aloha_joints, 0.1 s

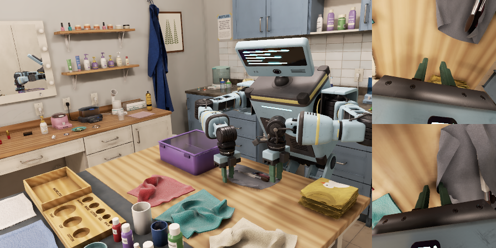R joints 120 9 -98 80 -89 82 -8, 533 0 20, -1 -1 -100, -98 20 1, 24. L joints 121 47 -89 109 91 -91 -29, 491 216 83, 1 0 -100, -100 3 -1, 31. Torso joints 368. Base. Camera 1397 818 619, -60 -75 -27, -77 64 -7
[2.105, 0.819, -1.551, 1.906, 1.584, -1.591, -0.509, 0.28, 2.086, 0.158, -1.718, 1.388, -1.545, 1.431, -0.140, 0.22, 0.368, 0.000, 0.000, 0.000]

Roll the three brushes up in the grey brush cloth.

[2.106, 0.819, -1.551, 1.906, 1.584, -1.591, -0.509, 0.28, 2.086, 0.179, -1.720, 1.413, -1.548, 1.429, -0.105, 0.22, 0.368, 0.000, 0.000, 0.000]
